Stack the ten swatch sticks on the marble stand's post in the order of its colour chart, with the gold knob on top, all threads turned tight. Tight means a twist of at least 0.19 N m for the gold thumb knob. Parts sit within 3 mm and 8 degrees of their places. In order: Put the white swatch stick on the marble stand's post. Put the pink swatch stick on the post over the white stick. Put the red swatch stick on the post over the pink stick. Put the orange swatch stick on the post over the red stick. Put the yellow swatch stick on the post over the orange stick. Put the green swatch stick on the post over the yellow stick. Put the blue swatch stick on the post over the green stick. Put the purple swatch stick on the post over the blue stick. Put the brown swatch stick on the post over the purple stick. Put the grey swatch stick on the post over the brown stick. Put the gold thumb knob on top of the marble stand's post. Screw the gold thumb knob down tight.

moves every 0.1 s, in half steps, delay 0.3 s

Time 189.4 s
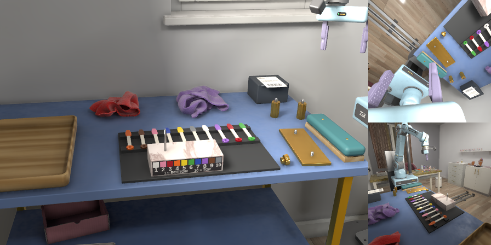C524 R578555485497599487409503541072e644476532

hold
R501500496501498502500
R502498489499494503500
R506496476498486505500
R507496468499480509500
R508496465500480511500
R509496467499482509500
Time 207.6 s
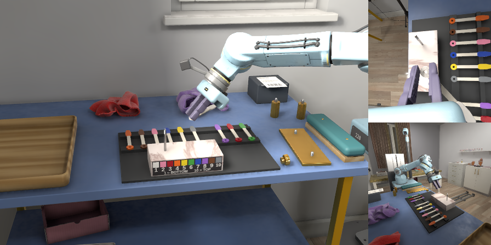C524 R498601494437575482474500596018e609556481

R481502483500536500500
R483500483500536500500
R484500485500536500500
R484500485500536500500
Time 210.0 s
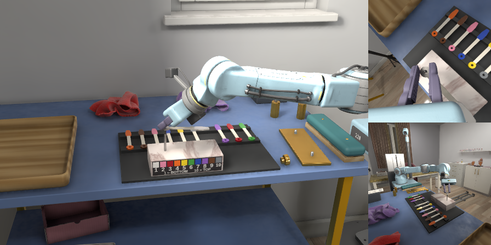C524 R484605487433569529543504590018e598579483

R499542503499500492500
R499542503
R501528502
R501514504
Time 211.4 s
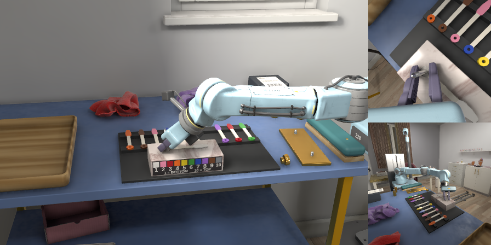C524 R484619487440574529545502589018e595585486

R501498502
hold
hold
R501498502
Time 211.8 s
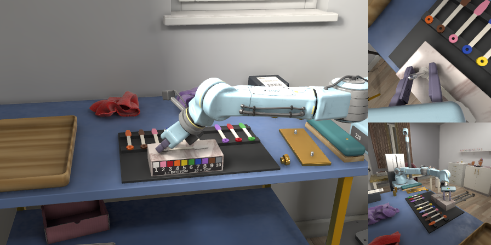C524 R484619488439574530546502589029e596585485

R501496504
R504484501500498500500
R506470498500492500500
R511458494499482503500
R515450488499474503500
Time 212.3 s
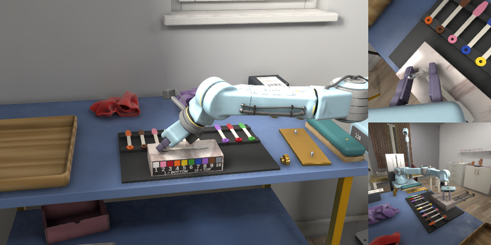C524 R485618488439574529545502589029e597584484

R518444485501468502500
R516446490501464502500
R505462502499464503500e518456496
R492480518499466503500
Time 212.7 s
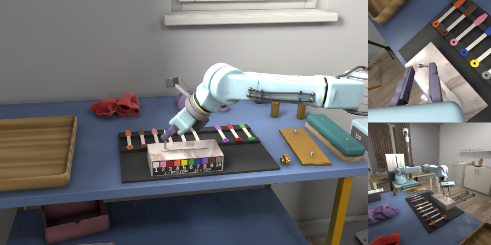C524 R488607486434573518528503596029e603576479

R482494528501466502500
R479498531501464502500
R478500532499464504500
R479502535499464504500
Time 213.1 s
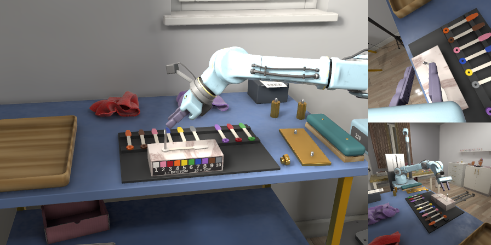C524 R487602489430571499503504600029e604567481

R480502533501464502500
R480502533501464502500
R483508530499464503500
R487514528499464503500
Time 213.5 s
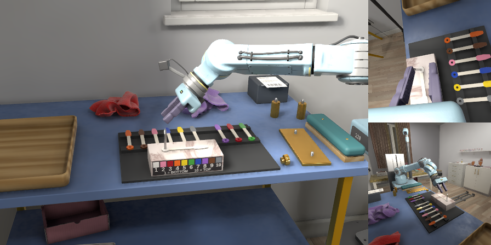C524 R482602496431570481476503597029e597562490

R486520526499464503500
R489526523501464502500
R492534520501464502500
R494538519499464503500
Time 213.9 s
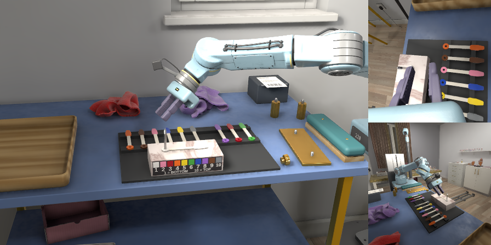C524 R479604502437568462451503587029e590561502

R495540521499466503500
R497542520499466503500
R498542518499466503500
R497538516499468503500
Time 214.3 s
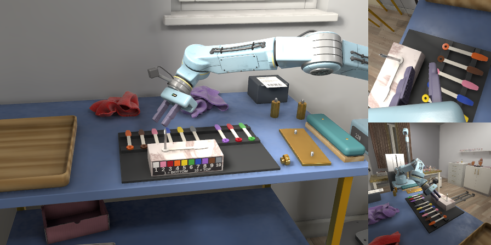C524 R477612506448567447430502571029e582565514

R498528513501476502500
R499520509501484502500
R499510504500490500500
hold
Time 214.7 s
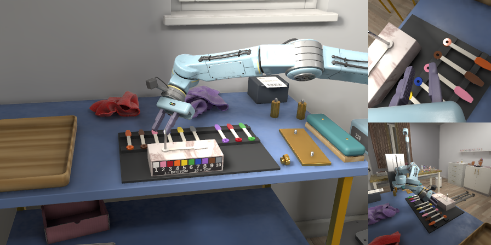C524 R477620510460566437416500554029e576573526

hold
hold
R495512491
R492524484
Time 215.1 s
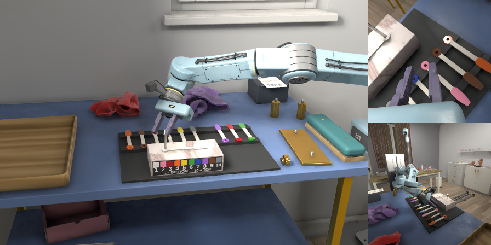C524 R477621510463566435413500550029e575576529

R492532484
R494528489
R500518494
R505510496
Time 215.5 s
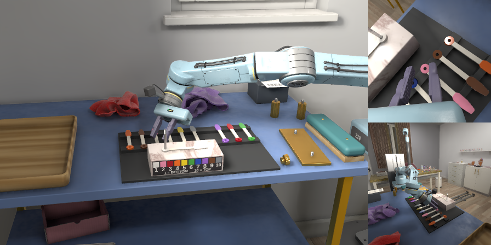C524 R475625508463566435413500550029e574580530

hold
hold
hold
R500500500500500500485
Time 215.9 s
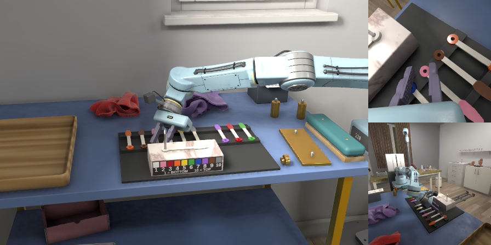C524 R476628507462566435413500550029e575581529

hold
hold
hold
hold
hold
